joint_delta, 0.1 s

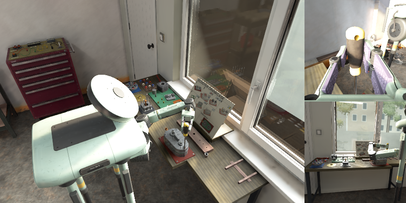R joints -69 73 73 94 12 109 72, 564 36 262, -63 -78 -3, -78 63 0, 32. Torso joints 590. Base. Camera -6 -764 1209, 32 73 -60, 90 -43 -4

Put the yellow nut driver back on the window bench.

R494501496505498491495469 B500500500
